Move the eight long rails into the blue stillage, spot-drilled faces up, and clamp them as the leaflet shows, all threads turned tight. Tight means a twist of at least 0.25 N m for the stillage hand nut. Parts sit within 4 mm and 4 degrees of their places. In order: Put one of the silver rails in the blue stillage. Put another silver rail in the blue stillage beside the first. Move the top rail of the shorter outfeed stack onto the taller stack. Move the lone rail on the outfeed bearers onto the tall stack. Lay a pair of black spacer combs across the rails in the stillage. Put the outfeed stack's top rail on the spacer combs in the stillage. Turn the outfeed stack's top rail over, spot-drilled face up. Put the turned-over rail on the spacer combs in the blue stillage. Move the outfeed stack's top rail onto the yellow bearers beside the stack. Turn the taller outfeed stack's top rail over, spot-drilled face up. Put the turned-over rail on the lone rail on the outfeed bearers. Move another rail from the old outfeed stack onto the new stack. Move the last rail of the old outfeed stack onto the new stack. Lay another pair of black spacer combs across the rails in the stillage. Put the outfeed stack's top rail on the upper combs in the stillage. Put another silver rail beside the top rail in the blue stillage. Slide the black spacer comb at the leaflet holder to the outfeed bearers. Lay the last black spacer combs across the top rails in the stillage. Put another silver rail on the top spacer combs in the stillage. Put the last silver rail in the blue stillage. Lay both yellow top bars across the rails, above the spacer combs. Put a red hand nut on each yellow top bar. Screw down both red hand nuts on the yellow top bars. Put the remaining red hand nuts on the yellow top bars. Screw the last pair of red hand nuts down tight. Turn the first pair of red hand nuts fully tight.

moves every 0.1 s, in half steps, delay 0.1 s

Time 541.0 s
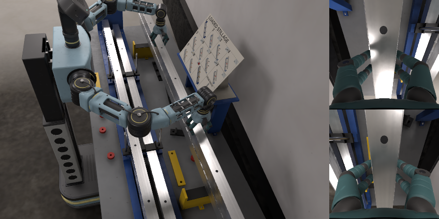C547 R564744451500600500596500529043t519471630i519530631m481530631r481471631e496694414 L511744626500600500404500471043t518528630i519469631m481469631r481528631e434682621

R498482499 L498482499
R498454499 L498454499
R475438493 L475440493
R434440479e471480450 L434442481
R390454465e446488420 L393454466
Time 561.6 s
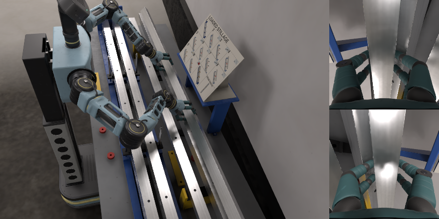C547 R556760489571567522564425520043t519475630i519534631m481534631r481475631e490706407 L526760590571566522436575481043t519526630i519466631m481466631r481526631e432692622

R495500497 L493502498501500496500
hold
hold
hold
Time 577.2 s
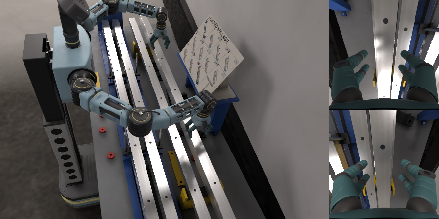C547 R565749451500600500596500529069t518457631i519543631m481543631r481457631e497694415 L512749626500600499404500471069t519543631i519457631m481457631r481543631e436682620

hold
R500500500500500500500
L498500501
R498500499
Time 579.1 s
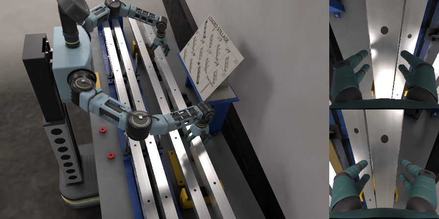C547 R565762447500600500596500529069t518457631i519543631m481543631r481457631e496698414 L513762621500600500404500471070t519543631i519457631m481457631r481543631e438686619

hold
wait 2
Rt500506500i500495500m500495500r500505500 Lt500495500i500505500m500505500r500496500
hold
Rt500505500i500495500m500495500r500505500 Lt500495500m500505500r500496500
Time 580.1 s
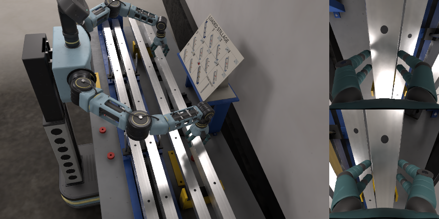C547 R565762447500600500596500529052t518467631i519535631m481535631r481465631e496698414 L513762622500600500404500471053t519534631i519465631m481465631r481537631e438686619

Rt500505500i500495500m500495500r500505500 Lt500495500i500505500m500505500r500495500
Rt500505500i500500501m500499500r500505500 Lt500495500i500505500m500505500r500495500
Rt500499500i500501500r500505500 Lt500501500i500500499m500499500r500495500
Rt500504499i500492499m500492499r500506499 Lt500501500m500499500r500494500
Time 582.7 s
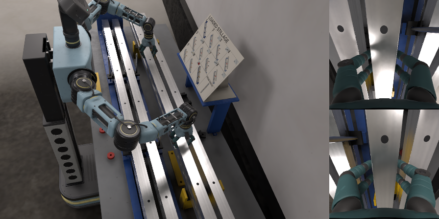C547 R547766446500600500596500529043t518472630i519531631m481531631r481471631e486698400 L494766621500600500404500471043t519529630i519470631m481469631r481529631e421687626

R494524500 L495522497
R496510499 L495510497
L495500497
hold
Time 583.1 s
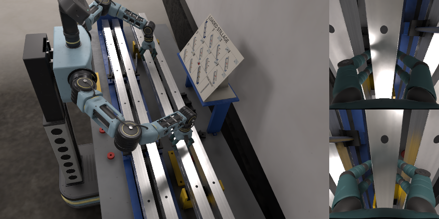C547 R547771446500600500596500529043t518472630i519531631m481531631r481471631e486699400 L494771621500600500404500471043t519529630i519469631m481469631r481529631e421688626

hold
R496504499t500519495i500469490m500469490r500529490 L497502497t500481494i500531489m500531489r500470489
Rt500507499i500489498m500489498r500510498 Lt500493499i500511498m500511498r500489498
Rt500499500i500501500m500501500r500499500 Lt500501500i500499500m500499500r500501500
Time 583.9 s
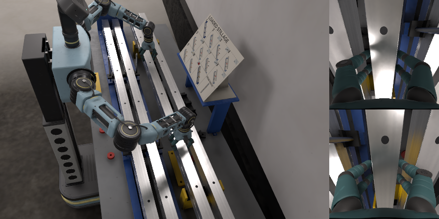C547 R546772446500600500596500529056t518465631i519537631m481537631r481465631e487699401 L494771620500600500404500471057t518536631i519463631m481463631r481535631e422688626

Rt500493500i500505500m500505500 Lt500506500i500494500m500494500r500507500
Rr500497500 Li500499500
hold
R499494498 L498494501
R500470500 L500470500
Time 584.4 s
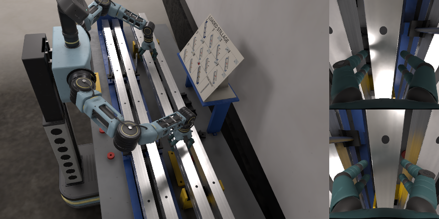C547 R546772446500600500596500529068t518458631i519543631m481543631r481458631e486699401 L494771620500600500404500471068t518542631i519458631m481458631r481542631e422688626

R507444502 L507446502e498478499
R536434511 L536436511
R571442522 L571442522
R600458532 L600458532
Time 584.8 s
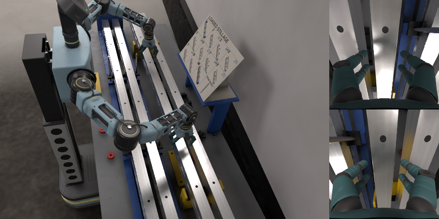C547 R549763446500600500596500529068t518458631i519543631m481543631r481458631e489698403 L496764621500600500404500471068t518542631i519458631m481458631r481542631e425685625

R610470535 L609470534
R583480529 L584482524
R546486516 L547488514
hold
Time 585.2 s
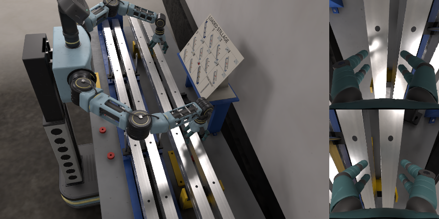C547 R566759452499600500596501529068t518458631i519543631m481543631r481458631e498698417 L513759626499600499404499471068t518542631i519458631m481458631r481542631e439686618

R502494499
hold
hold
hold
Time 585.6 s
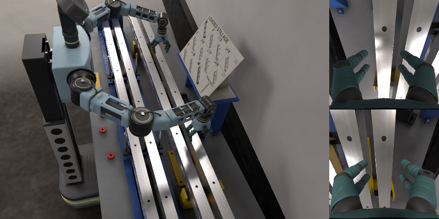C547 R567758452500600500596500529068t518458631i519543631m481543631r481458631e498698418 L514758627500600500404500471068t518542631i519458631m481458631r481542631e440686618

hold
R496498499
hold
L496496499
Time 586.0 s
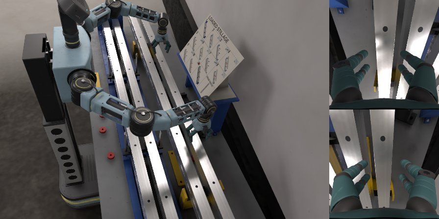C547 R567758452500600500596500529068t518458631i519543631m481543631r481458631e498698418 L514758627500600500404500471068t518542631i519458631m481458631r481542631e439686618

hold
hold
hold
R496528499e502506508 L495530497
R493558498e503516510 L493558498
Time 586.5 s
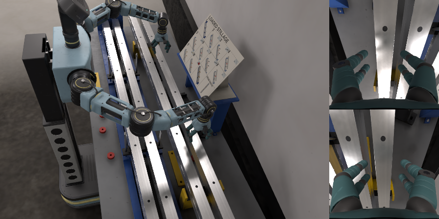C547 R567758452500600500596500529068t518458631i519543631m481543631r481458631e498698418 L514758627500600500404500471068t518542631i519458631m481458631r481542631e439686618

R493570498 L493572498
R496562499 L496562499
R498538501 L496540499
R498520499 L496520499
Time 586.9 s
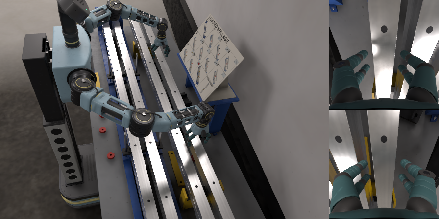C547 R567769452500600500596500529068t518458631i519543631m481543631r481458631e498701419 L514769627500600500404499471068t518542631i519458631m481458631r481542631e441691617

hold
R496502499
hold
hold
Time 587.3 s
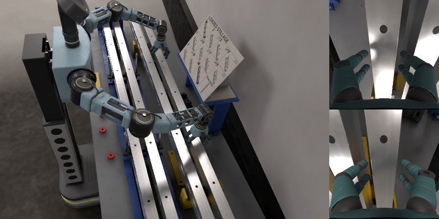C547 R567771452500600500596500529068t518458631i519543631m481543631r481458631e498702419 L513771627500600500404500471068t518542631i519458631m481458631r481542631e441691617

hold
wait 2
Rt500506500i500495500m500495500r500505500 Lt500494500i500505500m500505500r500495500
hold
Rt500506500r500505500 Lt500495500i500505500
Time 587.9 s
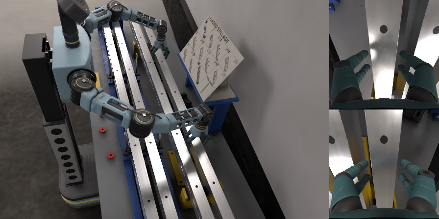C547 R567771452500600500596500529061t518462631i519540631m481540631r481461631e498702419 L513771627500600500404500471061t518538631i519461631m481461631r481539631e441691617

Rt500505500i500495500m500495500r500505500 Lt500495500i500505500m500505500r500495500
Rt500505500i500495500m500495500r500505500 Lt500495500i500505500m500505500r500495500
Rt500505500i500495500m500495500r500505500 Lt500495500i500505500m500505500r500495500
Rt500505500i500495500m500495500r500505500 Lt500495500i500505500m500505500r500495500
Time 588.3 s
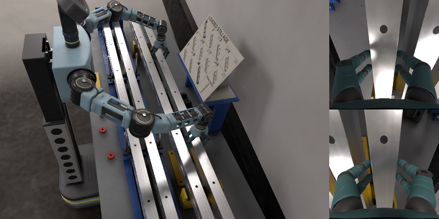C547 R567771452500600500596500529050t518468631i519535631m481535631r481466631e498702419 L513771627500600500404500471050t518532631i519466631m481466631r481534631e441691617

Rt500501500i500495500m500495500r500505500 Lt500495500i500505500m500505500r500495500
Rt500499500i500495500m500495500r500505500 Lt500501500i500500499m500501500r500495500
Rt500504500i500494499m500494499r500506499 Lt500501500i500499500r500495500
Rt500515497i500479495m500479495r500521495 Lt500490498i500515497m500515497r500486497
Rt500524493i500466487m500466487r500535487 Lt500480495i500530492m500530491r500471490
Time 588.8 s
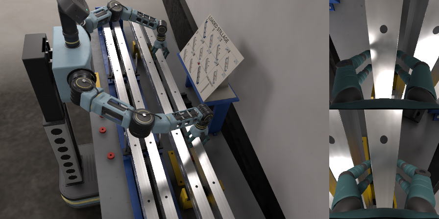C547 R567771452500600500596500529045t518470631i519531631m481531631r481470631e498702419 L513771627500600500404500471047t518530631i519467631m481467631r481530632e441691617

Rt500527491i500461484m500461484r500539484 Lt500473491i500541484m500541483r500461482
Rt500526491
R498492499 L498494499t500475491i500539484
R498472499 L498474499
R498446499 L498448499
R491414496 L491416496e485458506
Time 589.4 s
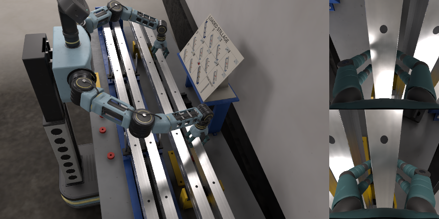C547 R567770452500600500596501529043t518471630i519530631m481530631r481471631e498701419 L514770627500600500404499471044t518528630i519469631m481469631r481528631e440690618

R475396493 L475396493
R441404481 L443402481
R413432473 L413432473
R398466469 L397466467
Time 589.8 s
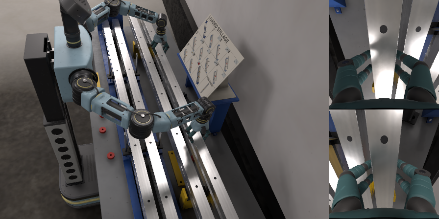C547 R563757451500600500596500529043t518471630i519530631m481530631r481471631e494696410 L509756625500600500404500471043t518528630i519469631m481469631r481528631e431683622

R398490469 L400492468
R423500478 L425500476
R454498486 L454500486
hold
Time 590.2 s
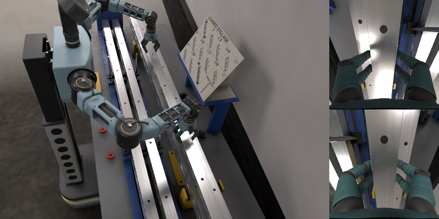C547 R548755446501600500596499529043t518471630i519530631m481530631r481471631e486696399 L495755621501600500404501471043t518528630i519469631m481469631r481528631e418684626

R493494498
hold
hold
hold
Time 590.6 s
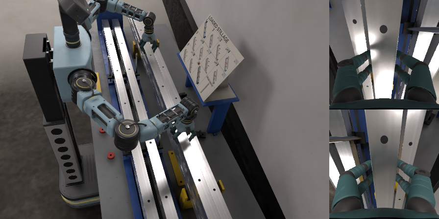C547 R547756446500600500596500529043t518471630i519530631m481530631r481471631e485696399 L494756621500600500404500471043t518528630i519469631m481469631r481528631e418684627

R491506498e503500503 L491504498
R492522500e503500503 L491520498
R492530500 L493528498
R494522500 L495524497e516504498
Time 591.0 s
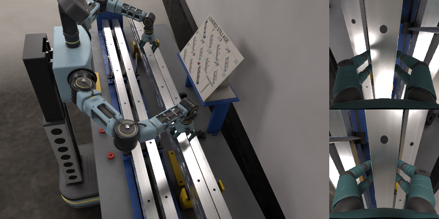C547 R546759446500600500596500529043t518471630i519530631m481530631r481471631e485696399 L493759621500600500404500471043t518528630i519469631m481469631r481528631e418685627

R494510500 L495510497e510496497
hold
hold
L495492497
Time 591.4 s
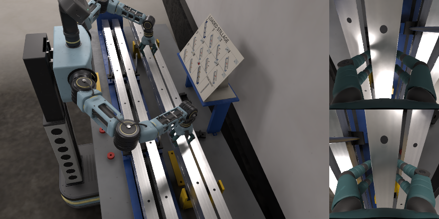C547 R546762446500600500596500529043t518471630i519530631m481530631r481471631e485696399 L493762621500600500404500471043t518528630i519469631m481469631r481528631e419685627

hold
hold
R496500499t500513497i500479495m500479495r500520495 L498500499t500487497i500521495m500521495r500480494
Rt500501500i500501500m500501500r500501500 Lt500499500i500499500m500499500r500499500
Rt500498500i500502500m500502500r500498500 Lt500502500i500498500m500498500r500502500
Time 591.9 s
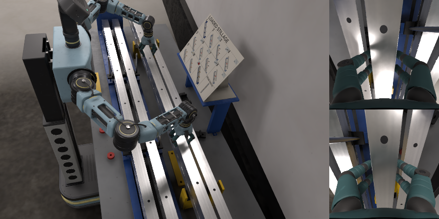C547 R546762446500600500596500529045t518470631i519532631m481532631r481470631e485696399 L493762621500600500404500471045t518529630i519468631m481468631r481529631e419685626

Rt500496500i500503500m500503500r500496500 Lt500504500i500496500m500496500r500504500
Rt500489500i500508500m500509500r500489500 Lt500511500i500491500m500491500r500512500
Rt500486500i500514499m500514499r500485499 Lt500516500i500486500m500486500r500516500
Ri500510500m500510500r500489500 Lt500511501i500491500m500491500r500512500
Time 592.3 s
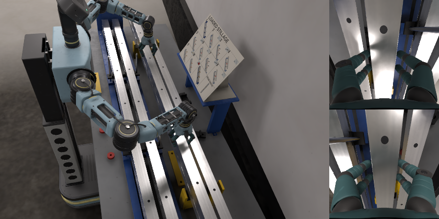C547 R546762446500600500596500529063t518460631i519540631m481540631r481461631e486696399 L493762620500600500404500471065t518540631i519459631m481459631r481539631e419685626

hold
Ri500501500m500501500 Lt500501500r500502500
hold
R498486501 L498486499
R498462501 L498462499
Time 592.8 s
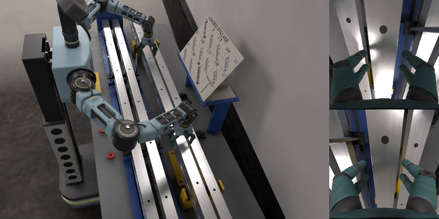C547 R546762446500600500596500529074t518455631i519545631m481545631r481455631e486696399 L493762620500600500404500471074t518545631i519455631m481455631r481545631e419685626

R516448504 L514448504
R543450513 L543450513
R575466522501500502500 L575468522501500502500
R599486532499500502500 L600486530499500504500
